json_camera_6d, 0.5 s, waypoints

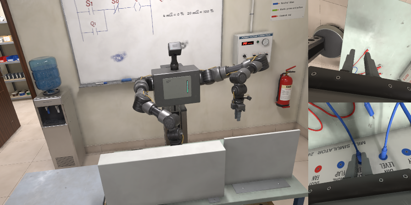R 142 388 1254, 11 99 -10, 99 -11 3, 10. L 572 108 1538, 9 92 39, 9 38 -92, 24. Base. Camera 960, -9 -92 -39
{"right": {"position": [0.142, 0.388, 1.254], "rotation": [-0.021, 0.100, 0.995, 0.993, -0.110, 0.032], "gripper": 0.010}, "left": {"position": [0.572, 0.108, 1.538], "rotation": [0.992, -0.116, 0.044, 0.085, 0.381, -0.921], "gripper": 0.024}, "base": [0.000, 0.000, 0.000]}

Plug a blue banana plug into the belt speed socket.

{"right": {"position": [0.143, 0.392, 1.245], "rotation": [-0.016, 0.116, 0.993, 0.994, -0.110, 0.029], "gripper": 0.000}, "left": {"position": [0.573, 0.110, 1.536], "rotation": [0.992, -0.116, 0.044, 0.085, 0.384, -0.920], "gripper": 0.024}, "base": [0.000, 0.000, 0.000]}
